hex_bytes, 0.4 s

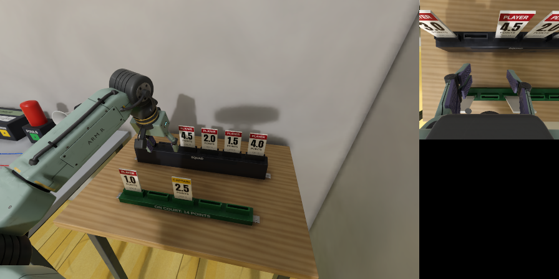R -151 375 516, 8 92 38, 98 0 -20, 72. Camera 543, 0 56 83, 100 0 0

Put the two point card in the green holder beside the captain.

AB8BBE7D38097E67FD658
